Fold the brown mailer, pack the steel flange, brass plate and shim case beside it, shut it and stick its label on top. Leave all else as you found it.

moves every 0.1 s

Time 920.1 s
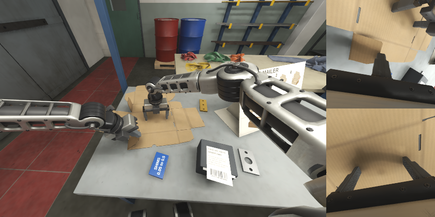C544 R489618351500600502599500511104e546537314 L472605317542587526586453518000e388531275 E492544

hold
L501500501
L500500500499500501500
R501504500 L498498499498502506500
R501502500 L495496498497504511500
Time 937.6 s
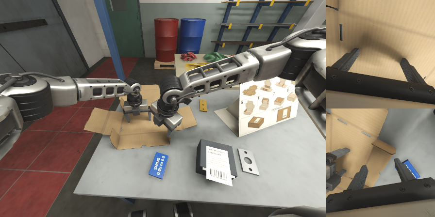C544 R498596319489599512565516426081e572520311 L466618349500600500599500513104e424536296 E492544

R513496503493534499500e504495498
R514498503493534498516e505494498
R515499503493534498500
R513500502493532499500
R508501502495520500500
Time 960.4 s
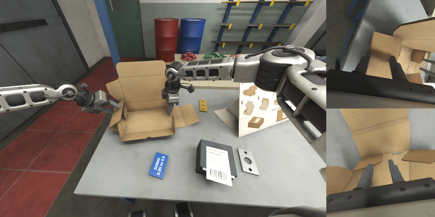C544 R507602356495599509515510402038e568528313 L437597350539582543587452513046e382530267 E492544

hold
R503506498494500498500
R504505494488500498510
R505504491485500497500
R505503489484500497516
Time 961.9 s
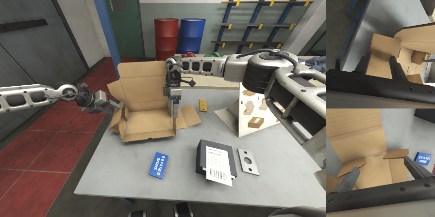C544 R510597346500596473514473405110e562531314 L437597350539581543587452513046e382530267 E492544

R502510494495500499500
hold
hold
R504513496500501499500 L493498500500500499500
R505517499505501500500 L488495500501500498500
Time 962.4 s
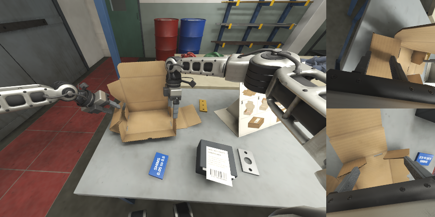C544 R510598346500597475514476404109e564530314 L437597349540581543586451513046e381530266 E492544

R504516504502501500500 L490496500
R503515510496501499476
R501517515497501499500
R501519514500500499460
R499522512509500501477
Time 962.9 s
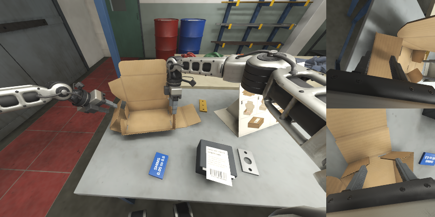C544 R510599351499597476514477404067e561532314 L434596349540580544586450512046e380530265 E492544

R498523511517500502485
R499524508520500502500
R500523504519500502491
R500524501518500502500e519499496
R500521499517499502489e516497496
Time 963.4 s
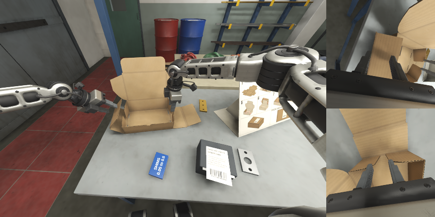C544 R510601357496599511513511401038e570528313 L434596349540580544586450512046e380530265 E492544

R501521497509499502500
R501516497501499501500
R502515495491500499500
R501514494484500498500
R501513493481500497500
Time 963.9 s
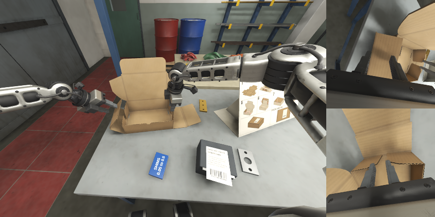C544 R510602357495599512513512402026e571527313 L434596349540580544586450512046e380530265 E492544

R501511493481500497500
R501510493481500497500
R501509494482500498500
R500507495482500498500
R500505494482500498523
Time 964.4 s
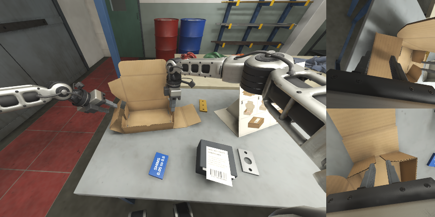C544 R510601354500598480514480403027e559532314 L434596349540580544586450512046e380530264 E492544

R500500490483500498500
R501500487487500498540
R502501483495500499532
R503503483504500500518
R503505487507500501500 L500500500
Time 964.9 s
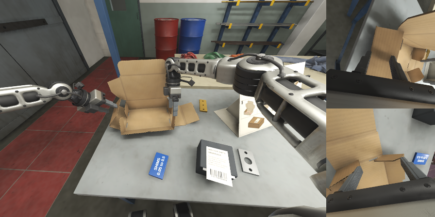C544 R511599347502594466513466407096e558533314 L434596349540580544586450512046e380530264 E492544

R501507494509501502514
R500507498509501502500
R500506500509500502500
R499504506
R498503512500500500476
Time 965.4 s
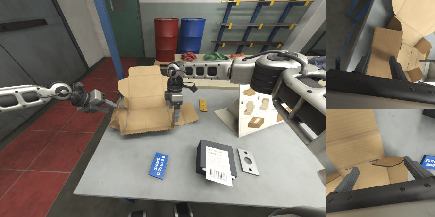C544 R511602346499598480514481403110e566531313 L434596349540580544586450512046e380530264 E492544

R498503514501500500500
R499507515506500500465
R499507513511500501500
R499512511514500502481
R498509508511500502500
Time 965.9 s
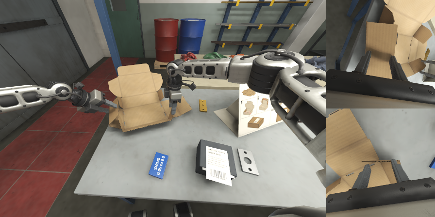C544 R510603353498600492514493401047e566531314 L434596349540580544586450512046e380530265 E492544

R499506503
hold
hold
hold
hold
hold
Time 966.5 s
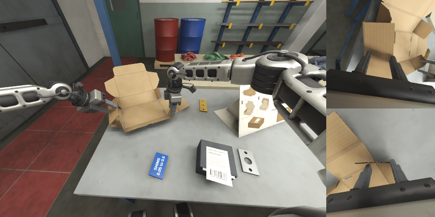C544 R510604354497600497514497401047e567531313 L434596349540580544586450512046e380530264 E492544

R500499499 L500500500
Re501494499 L500500499
R501499499
hold
L500500500
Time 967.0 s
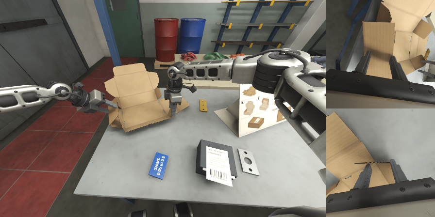C544 R510604353497600497514497401047e567530313 L434596349540580544586450512046e380530264 E492544

hold
R500494500 L496495499
R500473500 L484482494
R502458494501500500518 L479467491498500501500
R510468478501501500500 L491458494492498506500e502474500
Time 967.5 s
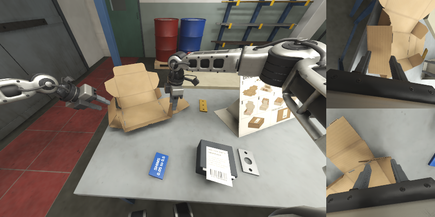C544 R511592351497600498514498401063e570525312 L428586347539582542586452514046e378528259 E492544

R518488463501502500533 L511458501486496511500e517466522
R522497457 L530465506484495513500
R521497456501502500518 L541477506483495514503
R520496456501502500500e532491483 L547490506483496514500
R518497461500502500500 L549501505484496513515
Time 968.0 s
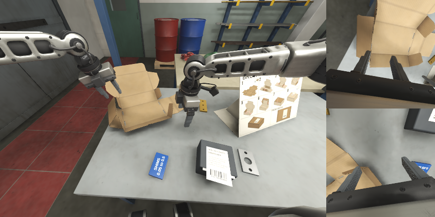C544 R522589329497600500510501401100e588519305 L446573349515597517593480531062e395512278 E492544

R511499477 L548512504484495513500
L545522504486496512515
L542532504491497508500
R500500500 L536539503496499503515e539518518
L529545502499500501500
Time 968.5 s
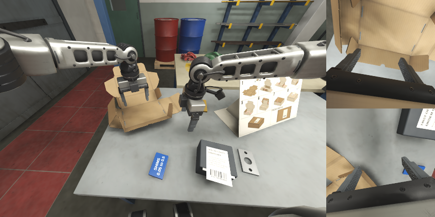C544 R523589325497600500509500400100e592519302 L468588351500600499592500538094e423517295 E492544

L522549502500500500510
L515552502
L510550500
L506544496
L504533493
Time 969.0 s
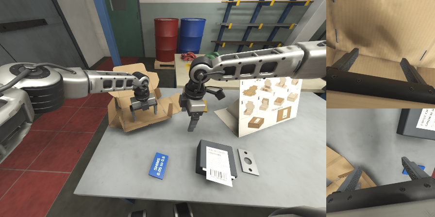C544 R523589325497600499509500400100e592519302 L474614350500600499592500539104e432532298 E492544

L504517490
L504506487500501500500
L502500484500504500500
L499500480500507500500
L498500475500510500500
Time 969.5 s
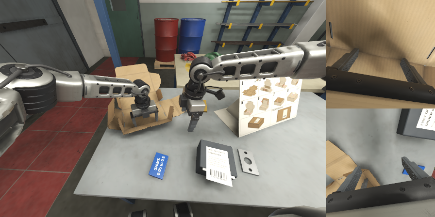C544 R523589325497600499509500400100e592519302 L475617342500600500595500532104e429532297 E492544

L498500472500511500500e484488496
L498500472500512500500e486488496
L498500473499512500500e488489496
L498500477499510500500e490495497
L498500482500508500500e491496497
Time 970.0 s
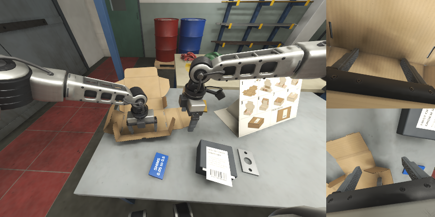C544 R523589325497600499509500400100e592519302 L475617328500600500599500512104e421527295 E492544

R500501500 L499501490e497497499
L498500500e500499500
L492500512499500502500
L487499521
L485498525500500502500
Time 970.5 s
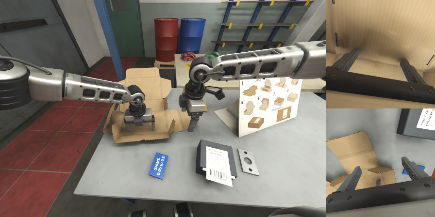C544 R523589325497600499509500400100e592519302 L471616332499600499600502510104e420527295 E492544

R495500499 L484499528
R480502497 L481501535500500501500
R466505495 L481502536
R459506495 L488502522
R464506496 L496501507
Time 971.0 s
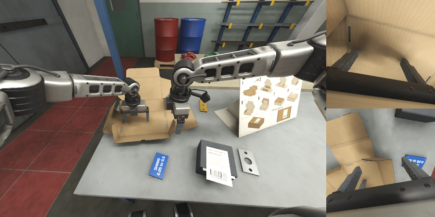C544 R509591323497600499509500400100e582519308 L463617346497600499599503510104e423532296 E492544

R480503498 L500500501
R494501499
R500500500
hold
R503501503500500501500 L500501500
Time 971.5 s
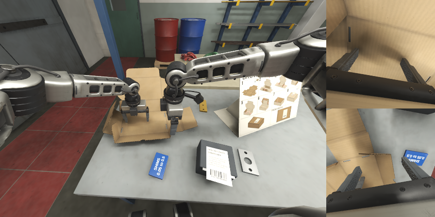C544 R506592323497600499509500400100e577520310 L463617347497600499599503510104e423532296 E492544

R513503512500500503500 L501504501
R522505520500500504500 L502508502
R526506523500499505500 L502512502
R522508523500499505500e519507492 L501514500
R512516523500500503500e508507497 L500515499500499501500
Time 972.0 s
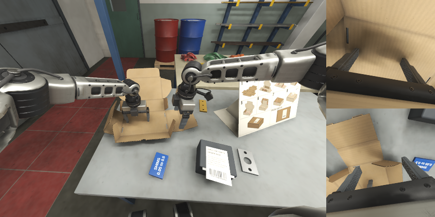C544 R517595334489599500510501401100e587523307 L463618348499600500600501509103e424534297 E492544

R504523523500500502500
R500526522500500502500
R495523520499500505500
R480516512499500511500
R467510505499500516500
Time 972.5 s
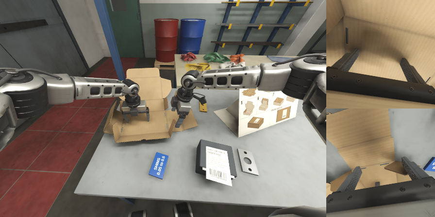C544 R512606342477597498510501401100e584531308 L463618348500600501600500509103e423534297 E492544

R462506499498500518500
R462506496498500519500
R464508492498500519500
R468511490498500518500
R473514490498500514500
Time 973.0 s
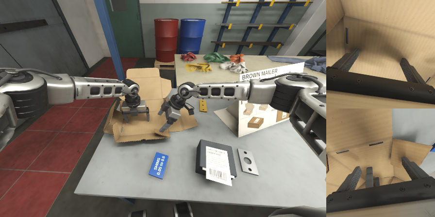C544 R493610338447585495510501401100e583542308 L463618348500600501600500509103e423534297 E492544

R480515492499501509500
R489510496
R500502501500500499500
R515490508501500491500e500480504
R529482512502500484500
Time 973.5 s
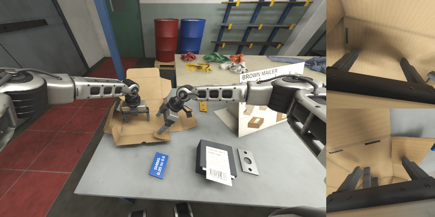C544 R493609338450586496510501401100e582543308 L463618348500600501600500509103e423534297 E492544

R536483513502500481500
R536490508501500481500
R532493500501500481500
R525492490502500481500
R514490476502500482500
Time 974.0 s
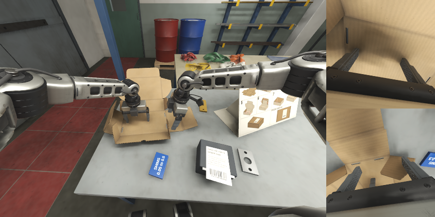C544 R509603337482598499510501401100e583530309 L463618348500600501600500509103e423534297 E492544

R503490470501500484500
R492492482498500488500
R487495497496500493500
R490498503
hold
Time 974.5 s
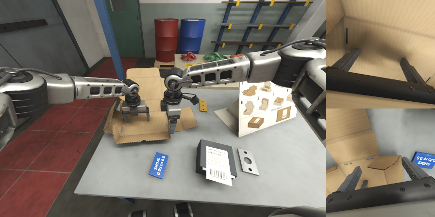C544 R506600330497600497510497401100e574525312 L463618348500600501600500509103e423534297 E492544

hold
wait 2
R500502502
R501503503
R501503504
hold
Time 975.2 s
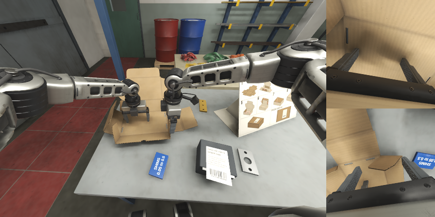C544 R506600331496600497510497401100e574525312 L463618348500600501600500509103e423534297 E492544

hold
hold
R500503496499500500480 L499514498
R500506492498500500500 L498514497
R500508497 L498514496
R499507506
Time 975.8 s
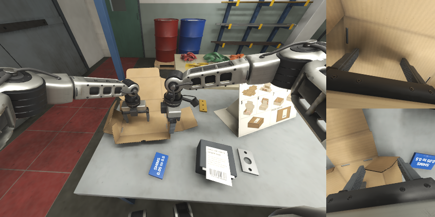C544 R506602329496600496510496401080e574526312 L463618348500600501600500509103e423533296 E492544

R499504513500500499500
R498500519501500500500
R497496523505500501500
R497496525508500501500e495494501
R497498526511500501500e497491500
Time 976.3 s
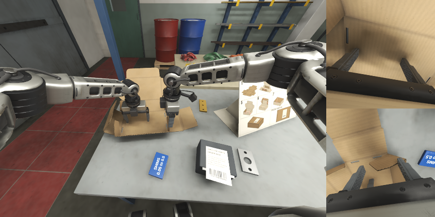C544 R505600337496600501510502401080e572525312 L463618348500600501600500510103e423533297 E492544

R498500527512500501500e498495500
R498504526512500501500
R499507525511500500500
R499511522509500500500
R499514519507500500500
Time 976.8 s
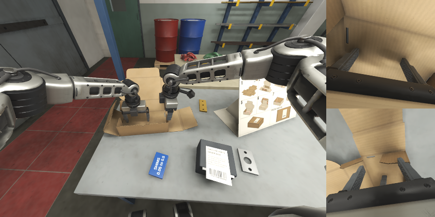C544 R504599348494598517511518402081e570524313 L463618348500600502599500510104e422533297 E492544

R500515519
R501515513
R502507506503501500500
R503500500502501500500
R504493491500501499500
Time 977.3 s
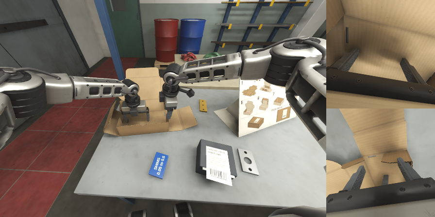C544 R504599349494598517510517402080e571524312 L463618348500600501599500511104e423533296 E492544

R503487484497500499507
R500479496
R499474515500500500517
R498481532
R498493542500500500509
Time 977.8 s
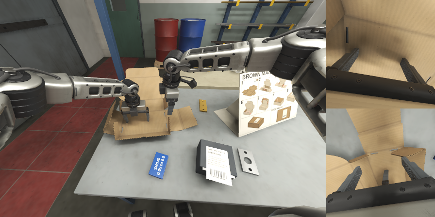C544 R504588351494599515510515402099e570520312 L463618348500600501599500511104e422533296 E492544

R497506545
R497514543
R499528529
R501535516
R501526507
